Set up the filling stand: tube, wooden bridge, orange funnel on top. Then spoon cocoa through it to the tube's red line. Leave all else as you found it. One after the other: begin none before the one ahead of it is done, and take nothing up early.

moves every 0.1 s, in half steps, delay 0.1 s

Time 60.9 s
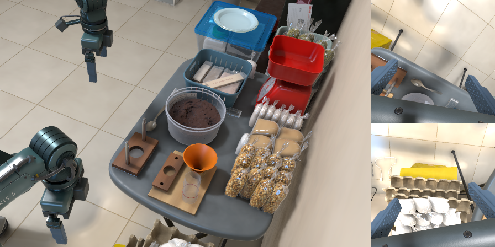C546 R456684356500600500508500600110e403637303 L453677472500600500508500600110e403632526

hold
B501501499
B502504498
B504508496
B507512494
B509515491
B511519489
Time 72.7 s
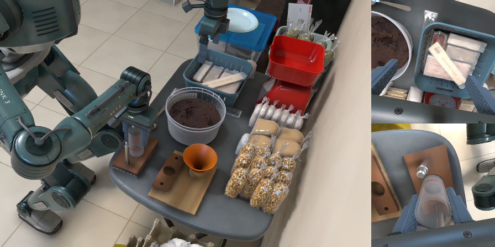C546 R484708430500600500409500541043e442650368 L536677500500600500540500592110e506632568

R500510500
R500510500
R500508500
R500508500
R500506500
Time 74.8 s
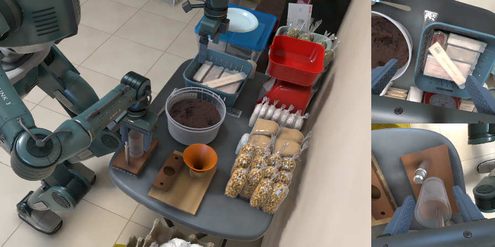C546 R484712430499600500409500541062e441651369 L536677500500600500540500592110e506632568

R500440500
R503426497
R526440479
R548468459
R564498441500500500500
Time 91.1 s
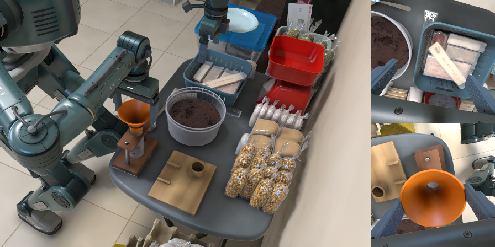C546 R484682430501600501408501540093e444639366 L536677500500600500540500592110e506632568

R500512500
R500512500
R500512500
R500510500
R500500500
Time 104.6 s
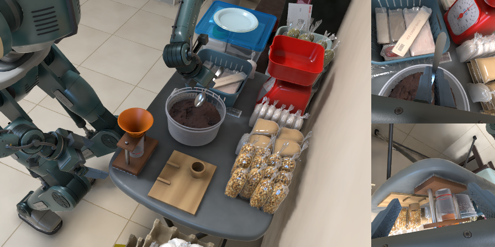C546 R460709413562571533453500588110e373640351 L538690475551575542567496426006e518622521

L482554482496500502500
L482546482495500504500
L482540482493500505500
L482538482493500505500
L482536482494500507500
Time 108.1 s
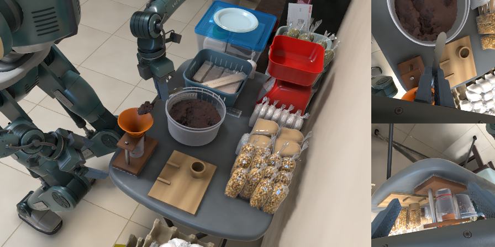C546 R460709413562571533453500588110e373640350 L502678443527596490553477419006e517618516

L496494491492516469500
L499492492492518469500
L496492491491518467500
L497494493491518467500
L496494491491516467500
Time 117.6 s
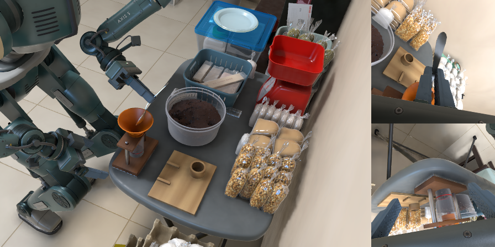C546 R460709413562571533453500588110e373641350 L496673436576538447475443422006e508608492

L505492507503496501500
L511484515507490506500
L518472527509484511500
L523466536512478514500
L534474540515472515500
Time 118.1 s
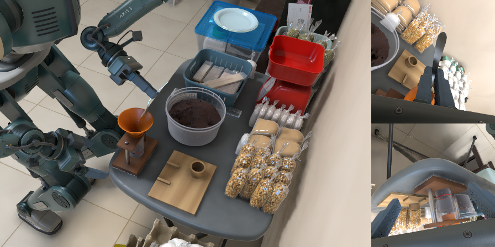C546 R460709413562571533453500588110e373641350 L498670439577543454482445418006e510605496

L540488540516470517500
L546500539516470517500
L547506541517470515500
L551512540517468515500e508496531
L553516539517468515500
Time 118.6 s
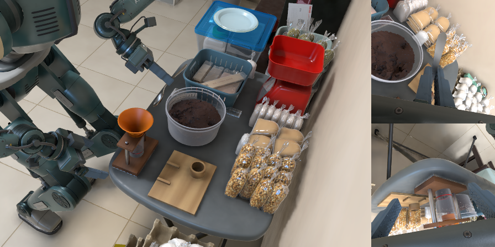C546 R460709413562571533453500588110e373641350 L508667450578560481512457411006e513602507

L557522539517470515500
L562532540517470515500
L567540537517470515500
L571546536517470515500
L573550535517470515500
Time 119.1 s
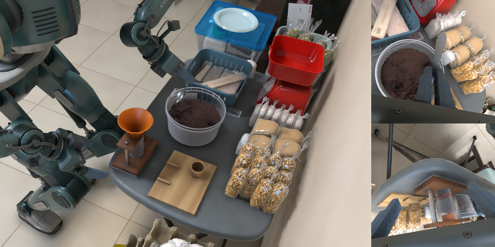C546 R460709413562571533453500588110e373640350 L524674460570571513542474413006e515605514

L571552536515470515500
L564556530513474516500
L553560524511478515500
L526564506503486512500
L501566493496494510500e500534489
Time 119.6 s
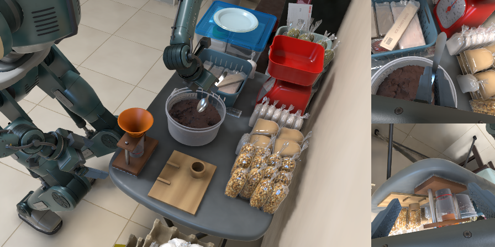C546 R460709413562571533453500588110e373640350 L541689469552576538565493424006e517615515

L485558485491500510500
L482548482492500508500
L481540480492500506500
L481536480492500506500
L482530482490500508500
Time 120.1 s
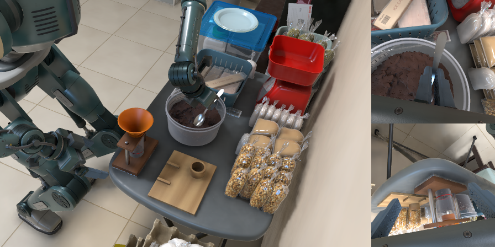C546 R460709413562571533453500588110e373640350 L539703465545582535568495426006e516623512

L482522482489500511500
L487508488485500517500
L493492494479500522500
L499480498476502525500
L499474498474502526500
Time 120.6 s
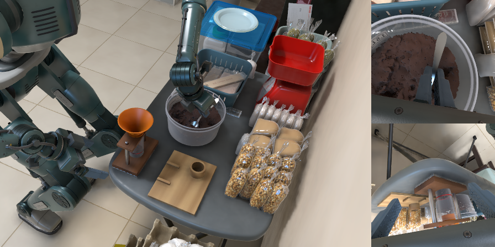C546 R460709413562571533453500588110e373640350 L535707462534591525568494427006e517626516

L500470500475500528500
L501468502475500528500e502486558
L503468501474500526500
L500472500477500523500
L500478500483500518500
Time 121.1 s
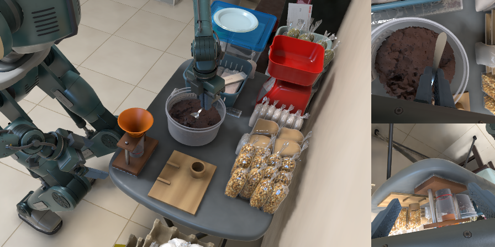C546 R460709413562571533453500588110e373641350 L535699462512599502569493428006e518623531

L500488500489500511500
L500494500494500507500
hold
hold
hold
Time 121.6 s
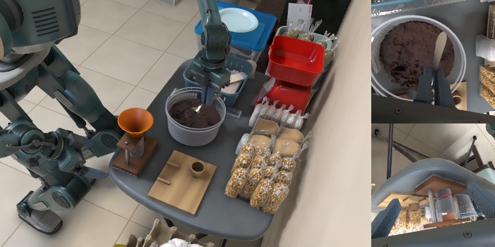C546 R460709413562571533453500588110e373641350 L535696462502600492570493429006e518624536

hold
hold
L486490497
L470478491500502500500
L448460485500506500500
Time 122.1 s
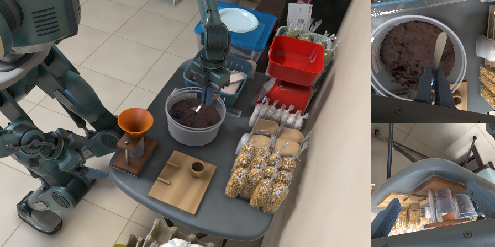C546 R460709413562571533453500588110e373641350 L534696462502600492570493429006e518623536

L431448479500508500500
L420442473500508496500
L416444465501508493500
L417456456500510485500e500462448
L421468446500514474500
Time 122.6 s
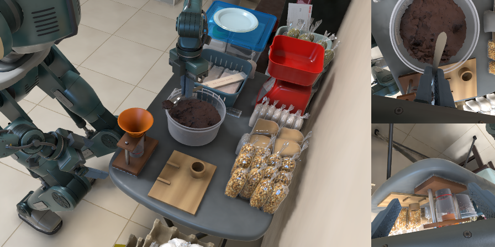C546 R460709413562571533453500588110e373641350 L517683455505600492565491425006e518617533

L431480444500514468500
L443490446499514466500
L465494462494516466500
L485494478491516467500
L495494489491516467500
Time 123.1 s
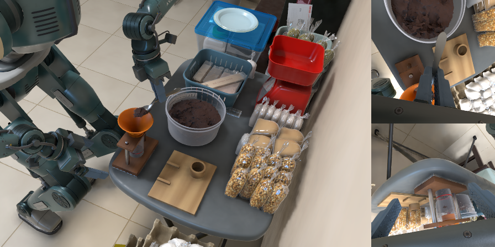C546 R460709413562571533453500588110e373641350 L501678442531594489550474418006e516609513

L498492490491518467500
L496492491491518467500
L494494492491518467500
L495494493491518467500
L495494493491518467500
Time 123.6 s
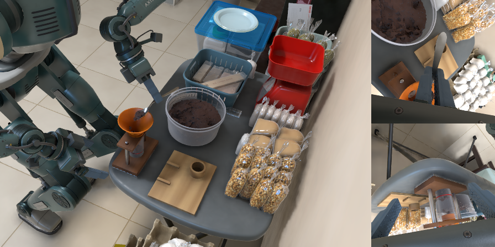C546 R460709413562571533453500588110e373641350 L499676439555580475526455415006e514606507

L494494492491516467500
L492494492493516466500e487492462
L491494493493518466500e483492459
L491494495491518467500
L491496495492516469500
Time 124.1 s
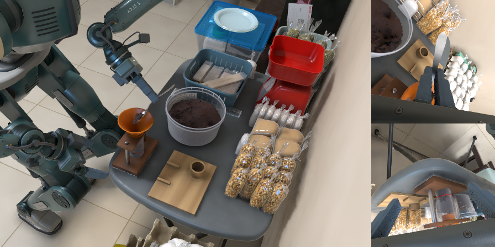C546 R460709413562571533453500588110e373640350 L498674437571558459497445416006e511605498

L491496495493514473500
L492496497493512479500
L495498498497508486500
L497500499499504492500
hold
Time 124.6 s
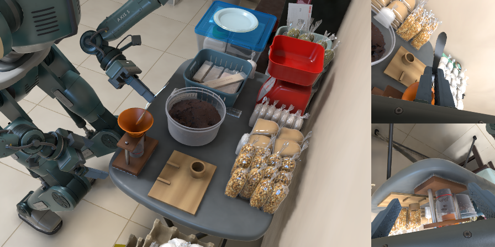C546 R460709413562571533453500588110e373640350 L496673436576539448475443422006e507606491

hold
hold
hold
hold
L502498506498496505500
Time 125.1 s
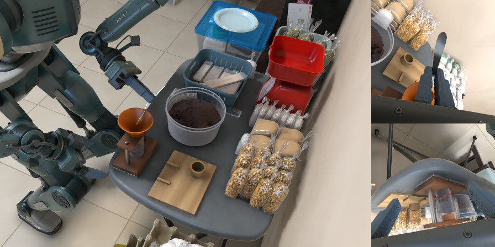C546 R460709413562571533453500588110e373640350 L496673436576538447474443422006e507606490

L503496512498492512500
L502494521497488519500
L502492527495484524500
L501492534494480526500
L502490536494478528500
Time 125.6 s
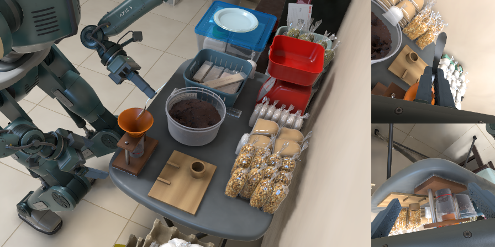C546 R460709413562571533453500588110e373640350 L496672440575546452487439422006e510606496

L502490536494478528500
L502492536492478529500
L500498537492478529500e514502550
L501506539495480530500
L505520543495480530500
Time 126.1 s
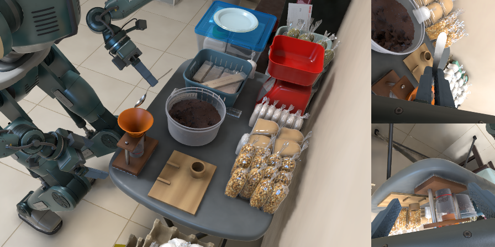C546 R460709413562571533453500588110e373640350 L496670450569562463519435426006e515607509

L506534547493478531500
L507542549492478529500
L506544547494478528500
L506544547495478530500
L505544548495480530500
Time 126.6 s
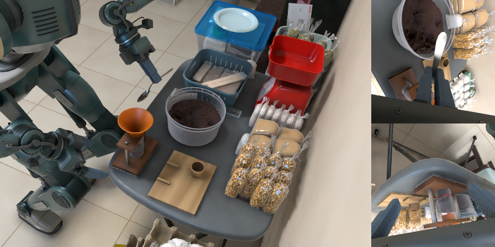C546 R460709413562571533453500588110e373640350 L498679462557577472550441437006e518614527

L504548546493480531500
L502554542492478529500
L498570533494478528500e491534556
L495584524494480528500
L495594513495482526500
